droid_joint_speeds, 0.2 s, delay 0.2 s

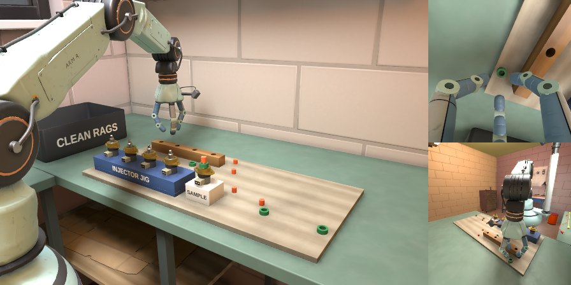R joints -38 51 54 -5 68 -150, 508 403 72, 0 0 -100, -99 -17 0, 37, tips 0 -26 147, 23 13 147, -23 13 147. Torso joints 268. Base. Camera -40 -561 398, 57 76 -33, 79 -61 -2

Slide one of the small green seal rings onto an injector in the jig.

[0.00, 0.03, 0.08, 0.00, -0.11, 0.01, 0.74, 0.000, 0.000, 0.000, 0.000, 0.000, 0.000, 0.000, 0.000, 0.000, 0.000, 0.000, 0.000, 0.00]
